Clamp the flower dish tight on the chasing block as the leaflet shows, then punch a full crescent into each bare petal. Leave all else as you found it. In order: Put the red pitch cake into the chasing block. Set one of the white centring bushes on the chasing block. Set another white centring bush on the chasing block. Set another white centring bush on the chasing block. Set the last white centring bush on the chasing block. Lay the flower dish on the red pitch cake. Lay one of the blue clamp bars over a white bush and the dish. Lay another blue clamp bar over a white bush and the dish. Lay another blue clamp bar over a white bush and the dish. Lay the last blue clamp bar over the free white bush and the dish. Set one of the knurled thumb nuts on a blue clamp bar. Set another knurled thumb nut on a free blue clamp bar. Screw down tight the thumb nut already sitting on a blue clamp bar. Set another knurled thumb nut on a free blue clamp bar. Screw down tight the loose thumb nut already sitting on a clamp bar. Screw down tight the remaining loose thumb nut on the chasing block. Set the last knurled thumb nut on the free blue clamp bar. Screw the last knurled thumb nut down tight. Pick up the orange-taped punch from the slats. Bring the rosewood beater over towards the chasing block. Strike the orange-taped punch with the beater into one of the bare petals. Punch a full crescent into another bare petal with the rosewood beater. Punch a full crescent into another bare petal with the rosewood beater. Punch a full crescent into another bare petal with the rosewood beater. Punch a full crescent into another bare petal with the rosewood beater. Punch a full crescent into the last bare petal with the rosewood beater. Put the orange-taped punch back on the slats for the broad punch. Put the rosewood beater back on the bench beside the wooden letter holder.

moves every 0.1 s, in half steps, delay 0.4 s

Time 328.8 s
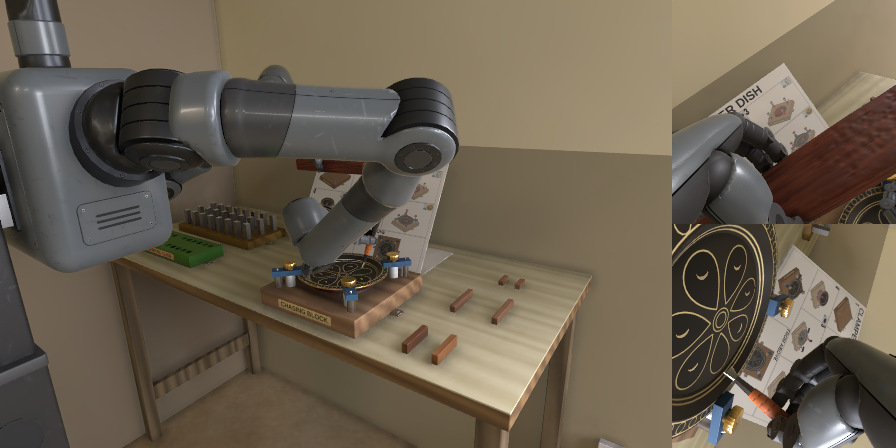C517 R513579485588535532465504593006t517537623i525562624m506558624r486543556e521512385 L495541513513598483419500441047t517486624i526421625m506422624r486457556e394545507

hold
R497498499
L497496499
hold
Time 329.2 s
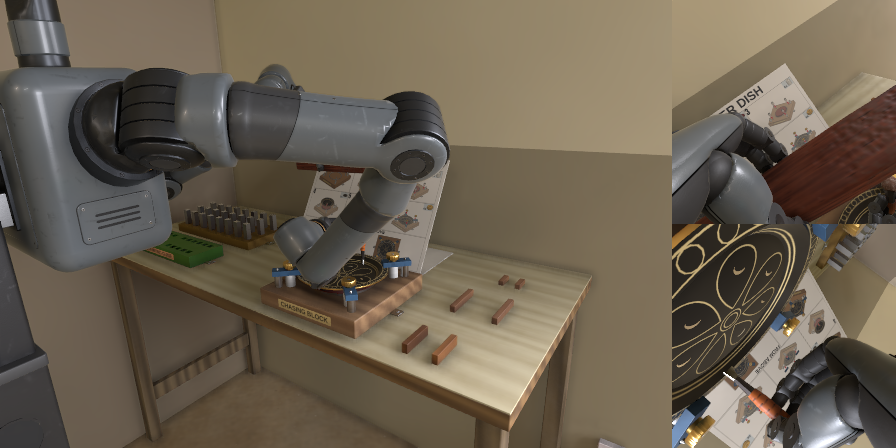C517 R509579490589511544455515588006t517537623i525562624m506558624r486543556e521515391 L495541513513598483419500441047t517486624i526421625m506422624r486457556e394545507

hold
hold
hold
R498512501 L501498502490504497500
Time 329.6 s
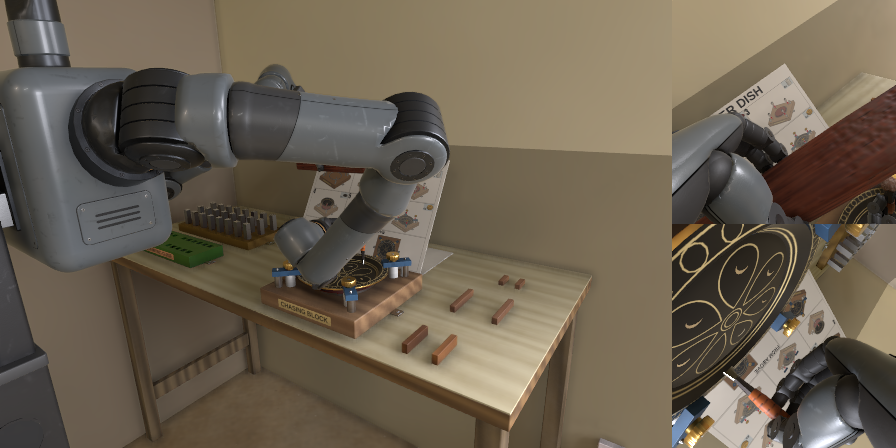C517 R509579490589511544455515588006t517537623i525562624m506558624r486543556e521515392 L495541513513598483419500441047t517486624i526421625m506422624r486457556e394545507

R498522501501500502500 L504500505484508497500
R498522501 L504502505489506498500
R498516501 L501498502
R499512498
R499510498
hold
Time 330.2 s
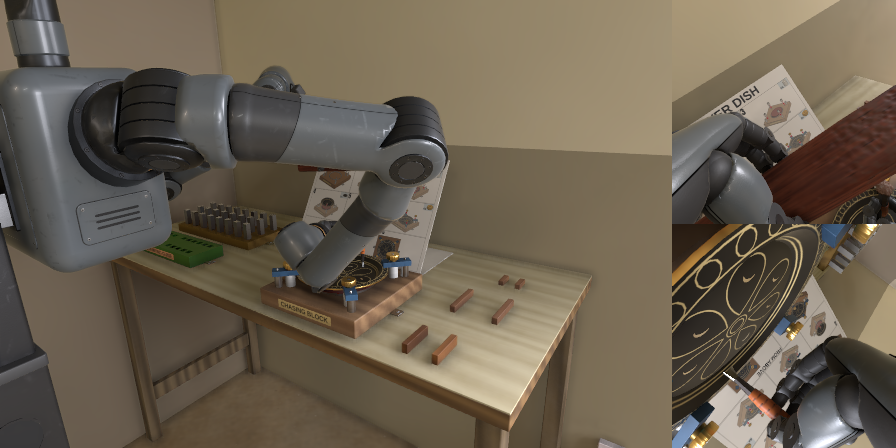C517 R509581490589511544455515588006t517537623i525562624m506558624r486543556e520517392 L496541513513596477417498444047t517486624i526421625m506422624r486457556e394546507

R499506498500500500500
hold
Rt506535481i500485494m500480488
hold
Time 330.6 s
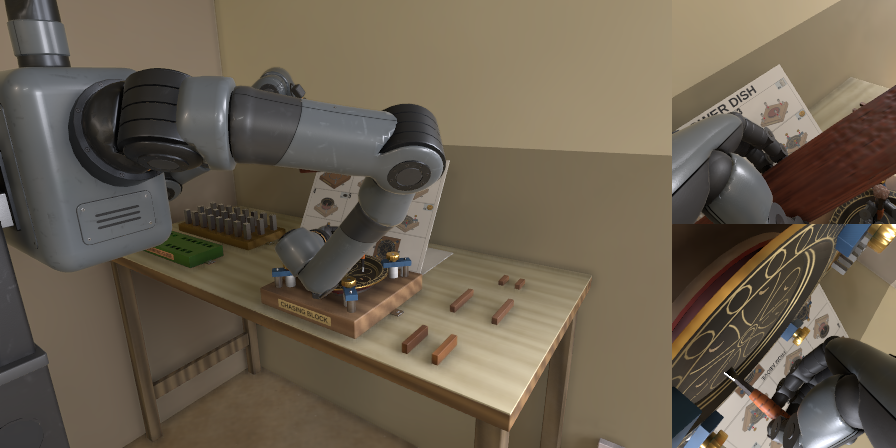C517 R509584490589511544455514588006t516537623i525562624m506558624r486543556e520519393 L496541513514596475417497444047t517486624i526421625m506422624r486457556e393546507

R499506498499500503500 L501498502500502500500
R500506500499500504500 L501520502504502501500
L499628496525496506500
L495714487542492511500
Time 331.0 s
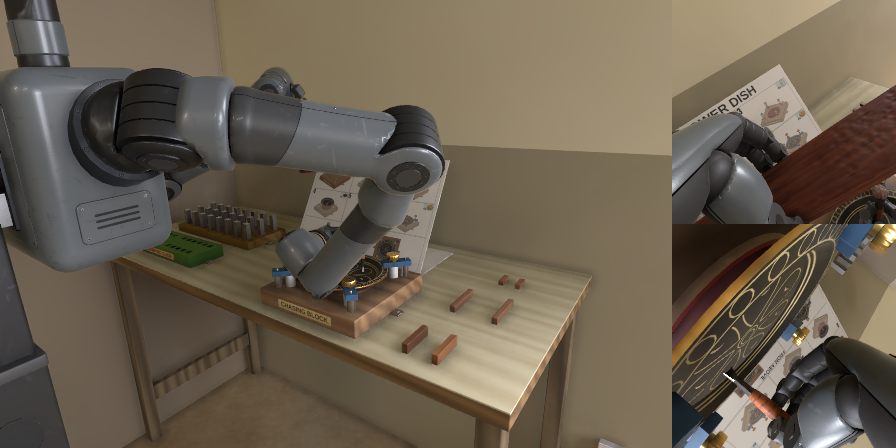C517 R509584490589511544455514588006t516537623i525562624m506558624r486543556e520519393 L496541513514596475417497444047t517486624i526421625m506422624r486457556e393546507

L497610491519496506500
L501440502489502498500
L503350509474506492500
L502372506476506493500
